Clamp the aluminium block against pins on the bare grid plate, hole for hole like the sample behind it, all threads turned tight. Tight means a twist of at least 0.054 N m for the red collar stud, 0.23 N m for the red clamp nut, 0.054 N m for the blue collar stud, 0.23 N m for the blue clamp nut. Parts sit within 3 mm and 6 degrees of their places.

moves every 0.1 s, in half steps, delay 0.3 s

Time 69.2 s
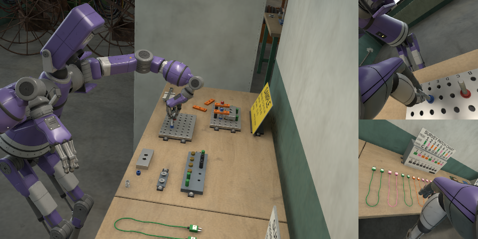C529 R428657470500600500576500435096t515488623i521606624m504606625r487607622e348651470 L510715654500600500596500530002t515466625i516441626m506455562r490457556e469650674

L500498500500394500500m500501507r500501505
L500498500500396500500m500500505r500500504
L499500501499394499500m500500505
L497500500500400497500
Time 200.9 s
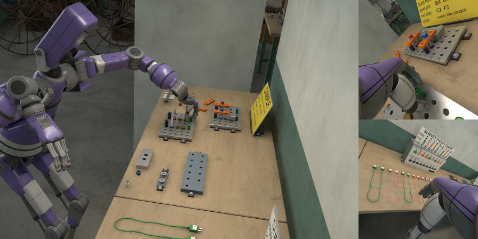C529 R421657471500600500576500435096t515488623i521606624m504606625r487607622e342651471 L535724673500600500439500421054t515487625i524419625m507418626r490460563e456651685

hold
hold
L501488499
L500466497
L488458481500506500500
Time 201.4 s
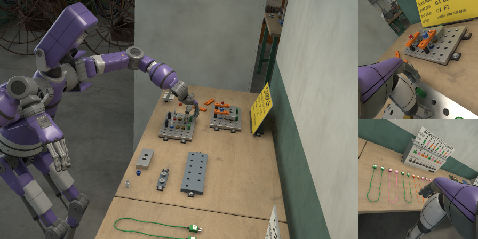C529 R421657471500600500576500435096t515488623i521606624m504606625r487607622e342651471 L535724673500600500439500421070t515495625i524411625m507411626r490460566e456651685

L469468451500516500500
L453486429500526500500e485484516
L448496419500530500500
L448502417500530503500
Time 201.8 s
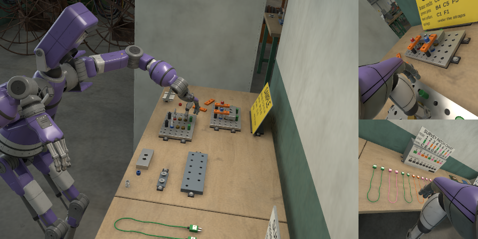C529 R422657471500600500576500435096t515488623i521606624m504606625r487607622e342651471 L535719671500600500437500422070t515496625i524411625m507411626r490460566e454649686

L448504414499530501500
L448504414499530501500
L447502415499530501500e508492491
L445504414500530500500e513490482
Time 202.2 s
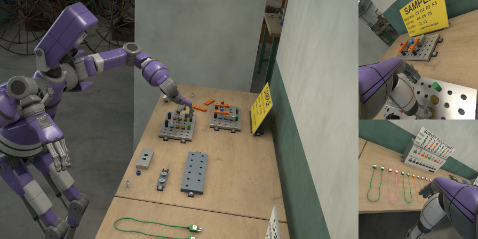C529 R421657471500600500576500435096t515488623i521606624m504606625r487607622e342651471 L522717651500600500420500440070t515495625i524410625m507411626r490460566e452647689

L447504415500530500500e517494478
L450504415499528501500e520496475
L447504415499530501500e521498470
L447502412499530501500e525494463
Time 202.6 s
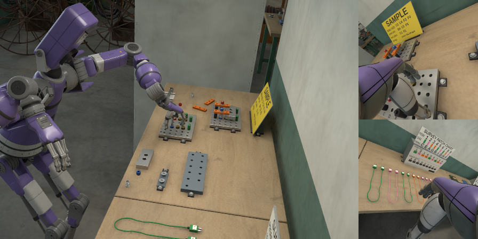C529 R421657471500600500576500435096t515488623i521606624m504606625r487607622e342651471 L510717632501600500408501460070t515496625i524410625m507411626r490460566e455645686

L447504412499530501500e528494453
L447506415501530501500e528498453
L447500415500530500500e527498452
L445502414499530501500e527498446
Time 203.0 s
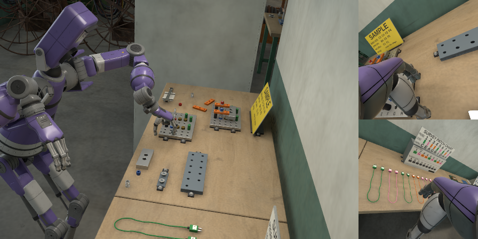C529 R421657471500600500576500435096t515488623i521606624m504606625r487607622e342650471 L500718615501600500402500479070t515496625i524410625m507411626r490460566e459645680

L447506415499530501500e526500438
L458512430500524500500e522504445
L476528460500514500500e515514462
L491528484
